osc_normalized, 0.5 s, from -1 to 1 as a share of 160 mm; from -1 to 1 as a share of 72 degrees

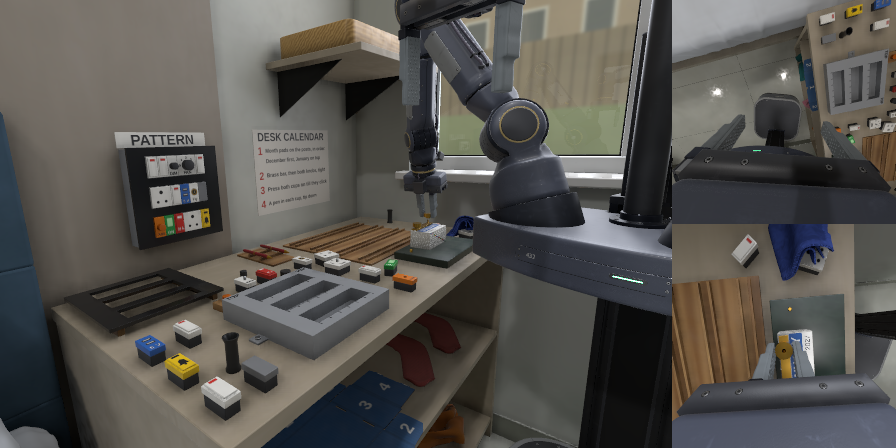R -23 -501 886, -25 -8 -97, -32 95 0, 24. L 444 -34 1147, 0 0 -100, 0 -100 0, 110. Base. Camera 777 249 1093, -53 -82 -21, -84 54 -3

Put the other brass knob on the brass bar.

[-0.003, 0.000, -0.056, 0.000, 0.000, 0.000, 0.66, 0.000, 0.000, 0.000, 0.000, 0.000, 0.000, -1.00, 0.000, 0.000, 0.000]
